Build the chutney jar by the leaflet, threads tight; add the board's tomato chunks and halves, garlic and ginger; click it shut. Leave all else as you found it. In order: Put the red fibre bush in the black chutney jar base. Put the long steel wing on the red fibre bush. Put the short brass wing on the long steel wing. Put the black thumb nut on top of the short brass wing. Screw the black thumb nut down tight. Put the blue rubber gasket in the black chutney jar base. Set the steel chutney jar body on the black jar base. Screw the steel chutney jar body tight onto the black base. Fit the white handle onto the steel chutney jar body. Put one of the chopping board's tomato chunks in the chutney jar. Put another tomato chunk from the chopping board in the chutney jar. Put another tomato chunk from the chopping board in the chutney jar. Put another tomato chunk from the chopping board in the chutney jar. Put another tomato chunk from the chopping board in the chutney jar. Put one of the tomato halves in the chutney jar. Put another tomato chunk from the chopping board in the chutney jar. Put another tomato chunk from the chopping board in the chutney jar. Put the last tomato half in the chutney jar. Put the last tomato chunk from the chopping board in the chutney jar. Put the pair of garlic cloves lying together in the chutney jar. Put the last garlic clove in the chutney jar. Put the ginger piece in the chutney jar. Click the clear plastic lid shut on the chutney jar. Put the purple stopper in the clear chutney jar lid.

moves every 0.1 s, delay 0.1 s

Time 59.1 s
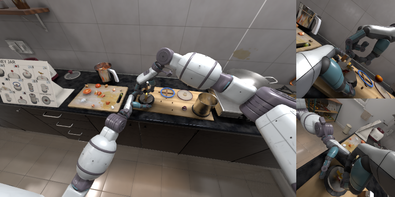C547 R497611367500600500400500492007t524537632i527576635m509555579e609570302 L497625363586531540538513408119t522498655i538348643m506370654e411653222 E510547

R503509502504500500500
R504511501505500500500
R503510501504500500500
R502509501503500500500
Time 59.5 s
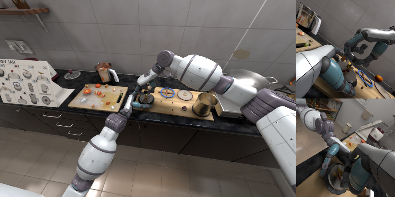C547 R498615368500600506400501492007t524537632i527576635m509555579e610572301 L497625363586531540538513408119t522498655i538348642m506370654e411653222 E510547

R500507501
R500506500
R500506500
R500504500
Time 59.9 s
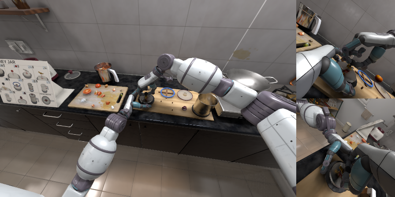C547 R498617368500600507400501492007t524537632i527576635m509555579e611574300 L497625363586531540538513408119t522498655i538348642m506370654e411653222 E510547

R500502500
hold
hold
R500502500497517501500
R501502501494534501500e517497490 L500500500
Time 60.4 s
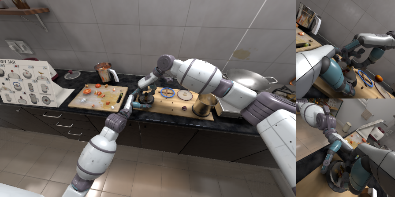C547 R499618368500600504400500508007t524537632i527575634m509555579e612574299 L497625363586531540538513408119t522498655i538348642m506369654e411653222 E510547

R502501501494542501500e517502488
R502501501497542501500e509524484
R501502500500542501500e498547481 L500501500
R502501500501544500500e488553482
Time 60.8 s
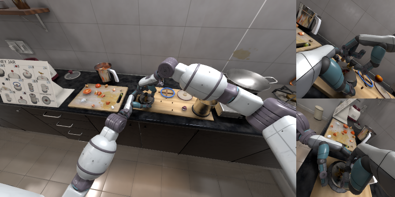C547 R499618368500600499418500557007t524537632i527575634m509555579e615582293 L497625363586531540538513408119t522498655i538348642m506369654e411653222 E510547

R503501500501547500500
R503501500501549499500
R503501499501551499500 L499501500
R502501499501548499500
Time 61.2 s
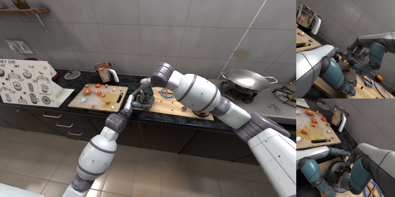C547 R500618368499600499474500596007t524538632i527576634m509555579e607595292 L497625363586531540538514408119t523498655i538348642m507369654e411653222 E510547

R502501499501531499500
Rt502509497m500501500 L499501501
hold
hold
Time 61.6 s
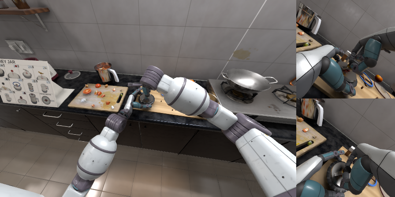C547 R500618367500600500500500600008t526538632i527576634m509556579e601598293 L497625363586531540537514408119t523498655i538348642m507370654e411653222 E510547

R501500500t501506498i501494498
R500499500t500502499i500498499
R501496500t499500500i500500499
R501494500t500499500i500500499
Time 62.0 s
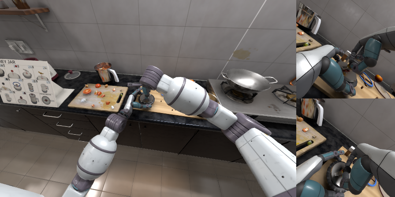C547 R500618367500600500500500600009t525537633i527577635m509556579e601598294 L497625363586531540537513408119t523498655i538348642m507370654e411653222 E510547

R501492500i500500499
R500491500t500499499i500500499 L499501500
R500491500t500496500i500502499
R499492500t499493501i499508500m500499505
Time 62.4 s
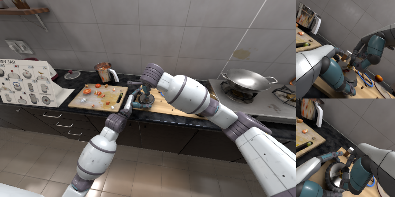C547 R500614367500600500500500600012t525535632i527578634m509556579e601597295 L497625363586531540537514408119t523498655i538348642m507369654e411653222 E510547

R500493500t499490502i498511500m500500507
R500494500499498500500t499490503i498512501m500500507
R500496500499488500500t496490508i497511506m500500507
R500498500500477500500t496490513i497509511m500499506e519491494
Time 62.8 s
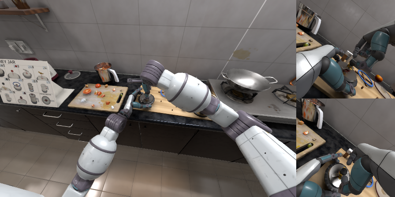C547 R500612367500600500493500600030t524523636i524592636m509555587e602595295 L497625363586531540537514408119t523498655i538348642m507369654e411653222 E510547

R501500500500470500500t497491515i497511516m500499506
R501500500500468501500t500493512i499505513
R500500501500467501500t502497506
R500500501500467501500t501499502i500502503
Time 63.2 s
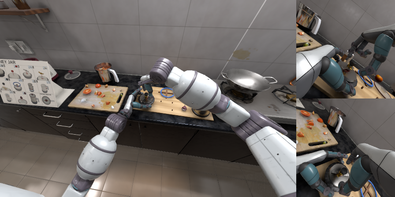C547 R500612367501600500450500587045t522513652i522602653m509554592e610591292 L497626364586531540537514408119t523498655i538348642m507369654e410653222 E510547

R500500501500467501500t502499501
R500500500499469501500
R502500499499475501500t500498500
R504500497500482501500t498499500e507494499
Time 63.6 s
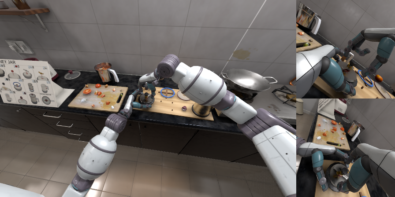C547 R501612367501600500417500555047t523512653i521604654m509554593e613588292 L497626363586531540537514408119t523498655i538348642m507369654e411653222 E510547

R507501494500490501500
R507500493
R505500495
R502500498
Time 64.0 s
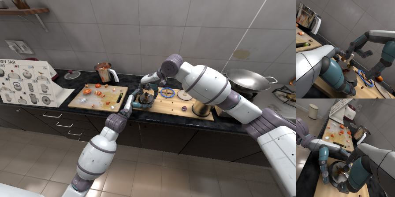C547 R503612365500600501414500550048t521511653i521604654m509554593e616587290 L497625364586531540537514408119t523498655i538348642m507369654e410653222 E510547

hold
hold
hold
R505500498
R511500496
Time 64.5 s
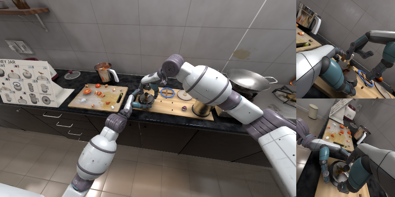C547 R504612364500600500414500550048t521511653i521605654m509554593e617587290 L497625363586531540537513408119t523498655i538348642m507369654e411653222 E510547

R513500500
R513500505
R515501505i500494501
R516501501i500492501
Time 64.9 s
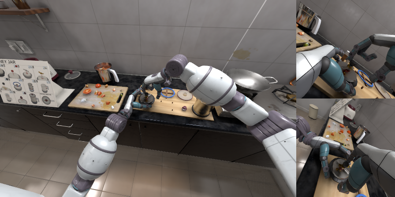C547 R510612365500600500414500550051t521511653i520612654m509554593e620587287 L497625363586531540537514408119t523498655i538348642m508370654e411653221 E510547

R514500494i501489501
R511500489i502488501
R505501485i502488500
R498501484i502492500
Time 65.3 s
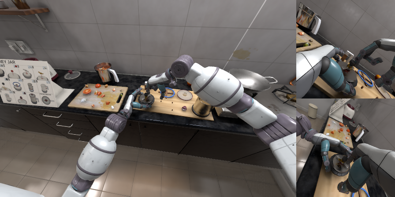C547 R513612361500600501414499551045t521511653i521599655m509554593e624587284 L497625363586531540537514408119t523498655i538348642m507370654e410653222 E510547

R493501486i501498500
R490500490i500504500
R487500495i500506500
R486500501
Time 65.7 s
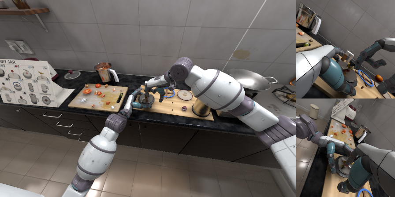C547 R509612357500600500414500551045t521511653i522599655m509554593e623588284 L497625364586531540538514408119t523498655i538348642m507369654e410653222 E510547

R487500507i500506500
R489500511i499507500
R495500515i498507500
R500500517i498508500
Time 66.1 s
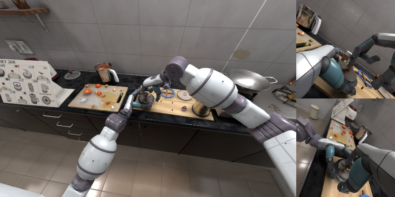C547 R505612360500600500413500550047t521511653i523603655m509554593e619588287 L497625364586531540538513408118t524497655i538348642m507369654e411653222 E510547

R508500516i497505499e500494503
R513501512
R516500507i498497500
R516500501i499494500
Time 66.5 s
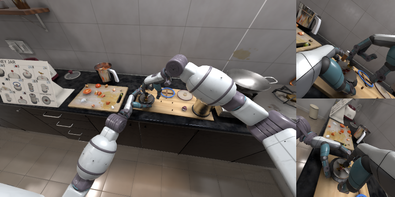C547 R510612365500600500414500550052t521511653i519613654m509554593e620587287 L497626363586531540537514408118t524497655i538348642m508369654e411653221 E510547

R514499495i500491501
R511500489i501489501
R506500485i502487501
R500501483i502487500
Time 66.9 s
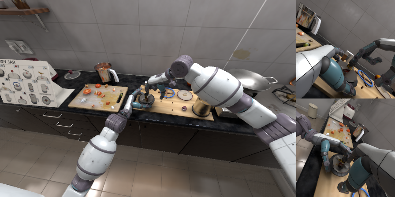C547 R513612362500600501414499552048t521511653i520606654m509554593e624587284 L497625363586531540537514408119t523498655i538348642m508370654e410653221 E510547

R493501485i502492500
R489501490i501498500
R487500495i500504500
R486501500i500505500
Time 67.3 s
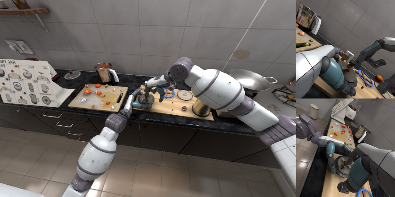C547 R510612357500600500414500551044t521511653i522598654m509554593e623588284 L497626363586531540538514408119t523498655i538348642m507369654e411653222 E510547

R487500507i500507500
R490500512i499508500
R495500515i499508500
R499500516i498508500
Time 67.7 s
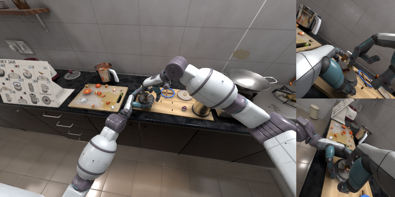C547 R505612361500600500413500550048t521511653i523605655m509554593e619588288 L497625364586531540538513408118t524497655i538348642m507369654e411653222 E510547

R499501514i497506500
R495500510
R494500505i499499500
Ri501496500
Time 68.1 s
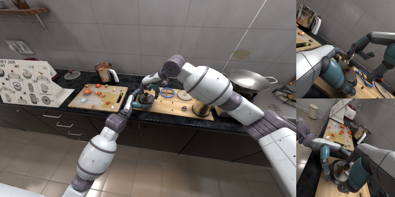C547 R503612364500600500414500550050t521512653i520609655m509554593e616588290 L497626363586531540538514408118t524497655i538348642m507369654e411653221 E510547

R500500501
Ri501497500
hold
Ri500499500
hold
R504500498
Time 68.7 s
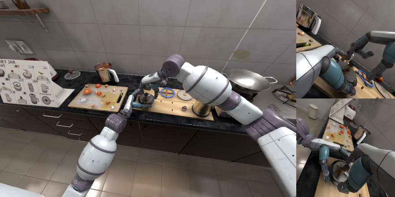C547 R503612365500600500414500550048t521511653i521604655m509554593e616588290 L497626364586531540538514408118t524497655i538348642m507369654e411653222 E510547

R509500496
R512500500
R512500505
R514501505i500495500e508495497
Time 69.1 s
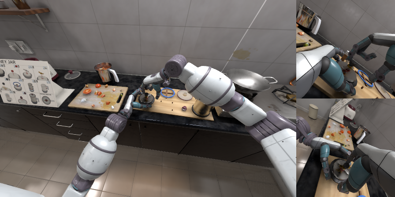C547 R508612365500600500414499550050t521511653i521610654m509554593e618588288 L497626363586531540538514408118t524497655i538348642m507369654e411653222 E510547

R516501501i500493500
R515501494i501491501
R511500488i502489501
R505501485i502489501
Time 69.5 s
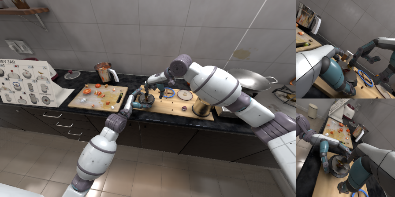C547 R513611363500600501414499551047t521511653i520603655m509554593e623586285 L497625363586531540537514408119t523497655i538348642m507369654e410653221 E510547

R498502484i502491500
R492502485i502496500
R489501489i501501500
R487500495i500505500
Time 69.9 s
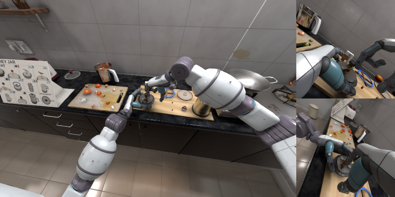C547 R511612358500600501414500551044t521511653i522598655m509554593e624587283 L497625363586531540537514408119t523497655i538348642m507369654e411653222 E510547

R486500501i499506500
R486500507i499507500
R489500511i499509500
R495500515i498509500
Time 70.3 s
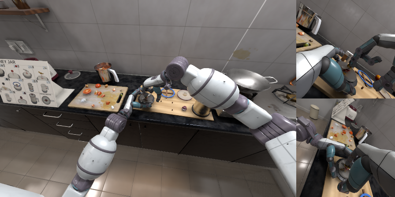C547 R505612359500600500413500550045t521511653i523600655m509554593e620588287 L497625364586531540538513408118t524496656i538348642m507369654e411653222 E510547

R499500517i498509500
R498501515i497506499
R495500510i498501499
R494500504i500498500
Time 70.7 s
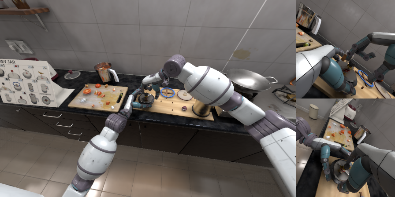C547 R503612364500600500414500550050t521512653i520609654m509554593e616587289 L497625363586531540538514408118t524497655i538348642m507369654e411653221 E510547

Ri501496500
R499500500
Ri501497500
R500500501
hold
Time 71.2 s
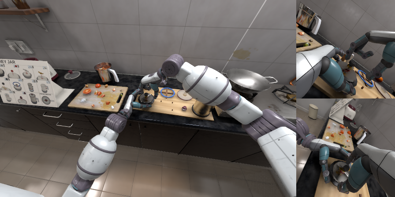C547 R503612365500600500414500550048t521511653i521605654m509554593e616588290 L497625363586531540538514408118t524497655i538348642m507369654e411653222 E510547

hold
hold
R505500497
R510500496
R512500500
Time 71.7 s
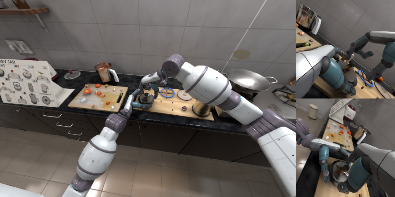C547 R504612364500600500414500551048t521511653i522605654m509554593e617588289 L497625363586531540538514408118t524497655i538348642m507369654e411653222 E510547

R512500505
R514501505i499495501
R516501500i499493501e511495494
R515501494i500491501
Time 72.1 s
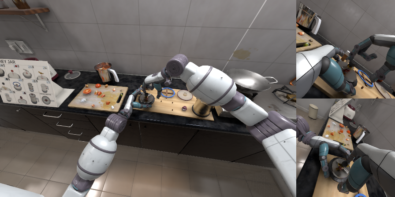C547 R510611365500600500414499551051t521511653i520611654m509554593e621587287 L497625363586531540537514408118t524497655i538348642m507369654e411653221 E510547

R511501489i502489501
R505501485i502489500
R499502483i502491500
R492502485
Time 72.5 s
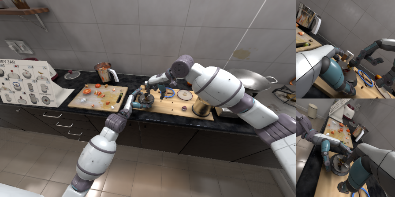C547 R513611361499600501414499551045t521511653i521600655m509554593e624587283 L497625363586531540537514408118t524497655i538348642m507369654e410653222 E510547

R489501490i501502500
R486500496i500505500
R486501501i500506500
R486501506i499508500
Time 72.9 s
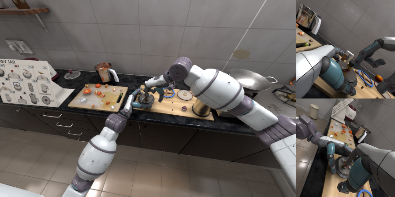C547 R509611357500600500414500551044t521511653i522597655m509554593e622588285 L497625363586531540538514408118t524497655i538348642m507369654e411653222 E510547

R489501511i499509500
R495500515i498509500
R499500517i498509500
R498500515
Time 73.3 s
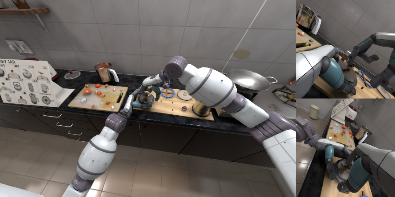C547 R505612361500600500413500550048t521511653i522606655m509554593e618588288 L497625364586531540538513408118t524496656i538348642m507369654e411653222 E510547

R495500510i498501499
R494500504i500497500
R496500501i500496500
Ri501496500
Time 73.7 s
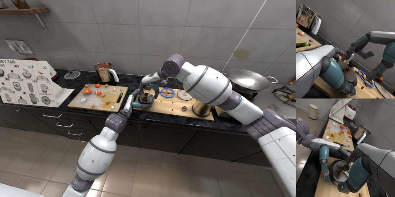C547 R503612365500600500414500550049t521511653i521608654m509554593e616587290 L497625363586531540538514408118t524497655i538348642m507369654e411653222 E510547

hold
hold
hold
R498500502500493500500t500502497i500496494
R496500503500486500500t501506490i501493488
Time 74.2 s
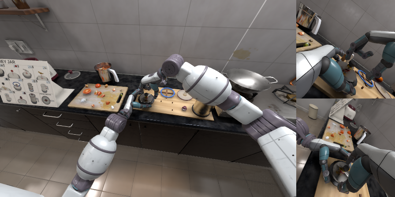C547 R503612365500600500413500550047t521512653i521604654m509554593e615587291 L497625363586531540538514408118t524497655i538348642m507369654e411653222 E510547

R495500504500484500500t502510483i502491484
R495500504500484500500t503509483i503491486
R494500503499484500500t501508489i502491492
R495500503499484500500t501508495i502490497
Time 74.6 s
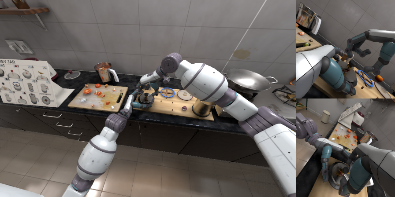C547 R501612366500600500403500525028t524524635i525590636m509554593e611586294 L497625363586531540538514408118t524496655i538348642m507369654e411653222 E510547

R495500504500483500500t500510498i501494499e488494510
R495500504500483500500i501495500e488493510
R496502503500483500500t500497501i500499500
R497505501500483500500t500500499i501493498m500500497
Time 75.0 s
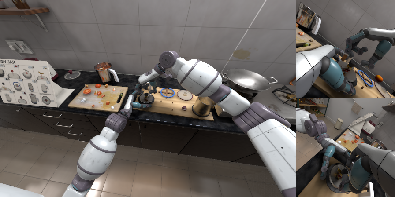C547 R499612368500600500400500503016t524532633i526584635m509554593e606584299 L497626364586531540538514408118t524497655i538348642m507369654e411653222 E510547

R499506501500482500500t500498500i500499500m499500500
R499506500499482500500t500504500
R500507500499482499500t500501500i500501501m500500502
R500507500500481499500t501505498i501495498m500500498
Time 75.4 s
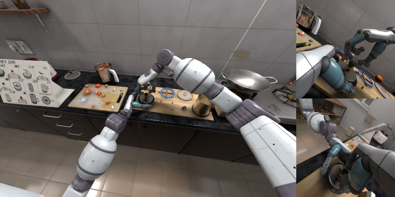C547 R498614368499600500403499477016t524531633i526582635m508554592e600584302 L497626364586531540538514408118t524496655i538348642m507369654e411653222 E510547

R500507500500481500500t500501500i500501500m500500501
R500507500500483500500t500501500i499500500m500500501
R500505501500489500500i499503501
R500502501500495499500
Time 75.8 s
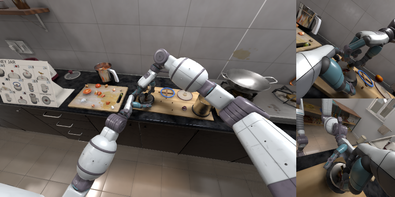C547 R498617368499600500412499452014t524534633i526581635m508554593e594584305 L497626363586531540538514408118t524497655i538348642m507369654e411653221 E510547

R500500500500498499500t500501500
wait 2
Rt500501500i500499500
Rt500504500i501496500
hold
